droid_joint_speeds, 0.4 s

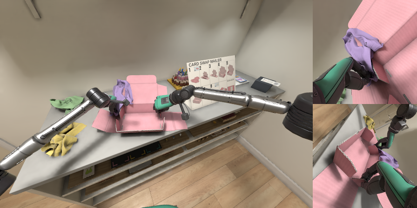R joints 90 45 -98 93 94 -33 -52, 578 -82 52, 43 -2 -90, 5 100 1, 0, tips 13 40 124, 23 51 124, 6 51 124, -10 43 56, -22 42 51. L joints 53 39 -50 98 23 -76 39, 604 194 55, 9 20 -98, -100 5 -8, 0, tips 14 -40 124, 24 -48 125, 6 -48 126, -10 -41 57, -22 -41 52. Torso joints 230. Base. Head -6 33. Camera 148 -9 488, 75 -9 -66, -10 -99 1

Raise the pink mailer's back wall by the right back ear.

[0.00, 0.00, 0.00, 0.00, 0.00, 0.00, 0.00, 1.00, 0.000, 0.000, 0.000, 0.000, 0.000, 0.000, 0.000, 0.000, 0.000, 0.000, 0.000, 0.000, 0.000, 0.000, 0.000, 0.15, 0.07, 0.06, 0.11, 0.18, -0.19, -0.06, 1.00, 0.000, 0.000, 0.000, 0.000, 0.000, 0.000, 0.000, 0.000, 0.000, -0.001, -0.003, -0.002, 0.000, 0.000, 0.000, 0.000, 0.000, 0.000, 0.000, 0.00, 0.00]
